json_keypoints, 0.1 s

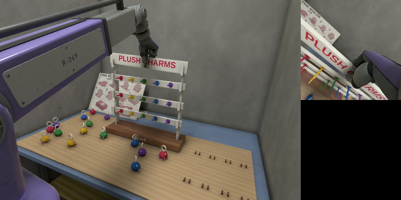R 777 127 413, -2 -5 -100, 100 6 -2, 5, tips 14 37 121, 23 57 122, 6 57 123, -7 29 64, -17 31 57. Base. Camera 3 -328 515, 84 46 -30, 49 -87 4
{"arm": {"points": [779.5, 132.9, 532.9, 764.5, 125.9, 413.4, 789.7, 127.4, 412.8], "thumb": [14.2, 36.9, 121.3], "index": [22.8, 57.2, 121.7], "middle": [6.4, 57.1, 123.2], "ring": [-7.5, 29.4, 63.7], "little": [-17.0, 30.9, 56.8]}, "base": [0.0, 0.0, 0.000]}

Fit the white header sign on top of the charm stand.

{"arm": {"points": [780.8, 132.0, 531.0, 768.4, 124.9, 411.5, 788.3, 126.3, 411.0], "thumb": [22.1, 78.5, 92.5], "index": [19.6, 36.5, 113.1], "middle": [4.1, 31.9, 107.9], "ring": [-7.7, 29.2, 63.2], "little": [-16.2, 31.0, 57.6]}, "base": [-0.1, 0.1, 0.000]}
